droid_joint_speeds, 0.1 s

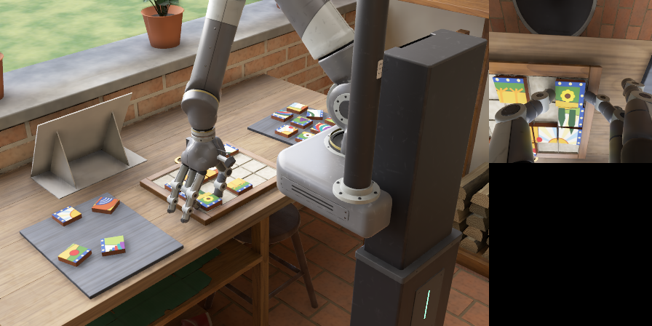R joints -13 34 10 131 -24 19 -57, 421 147 42, 0 0 -100, -3 100 0, 52, tips 0 -40 176, 30 99 175, 0 36 178, -30 95 176. Torso joints 820. Base. Camera -650 971 906, 65 -58 -49, -67 -74 -2

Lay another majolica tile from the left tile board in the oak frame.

[-0.04, 0.00, 0.01, -0.02, 0.01, 0.02, 0.03, 0.62, 0.000, 0.000, 0.000, 0.000, 0.000, 0.000, 0.000, 0.011, 0.001, 0.000, 0.000, 0.000, -0.001, 0.000, 0.000, 0.00]
